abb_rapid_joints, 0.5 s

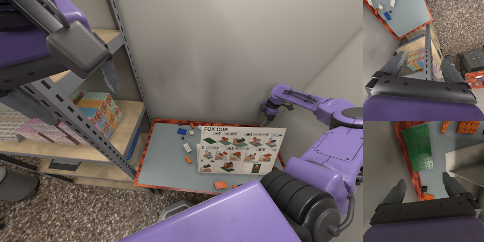R joints 138 76 10 66 -43 -78 -65, 414 -670 160, -1 1 -100, -90 44 1, 94. L joints 161 27 78 98 87 135 -135, 328 79 621, 26 14 -96, -45 89 1, 94. Torso joints 826. Base. Camera 121 -26 756, 59 -21 -78, -34 -94 0
T_ROB_R: MoveAbsJ [137.7,76.1,10.1,66.1,-42.9,-77.8,-65.0], vmax, fine, tool0;
T_ROB_R: g_MoveTo 94.0;
T_ROB_L: MoveAbsJ [160.6,26.6,78.4,97.5,87.3,134.8,-135.4], vmax, fine, tool0;
T_ROB_L: g_MoveTo 94.0;
Set_torso [826.0];
Set_base [0.0,0.0,0.0];

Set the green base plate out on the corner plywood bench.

T_ROB_R: MoveAbsJ [99.4,66.5,22.9,53.0,-26.7,-58.9,-82.1], vmax, fine, tool0;
T_ROB_L: MoveAbsJ [160.7,26.6,78.4,97.6,87.3,134.9,-135.4], vmax, fine, tool0;
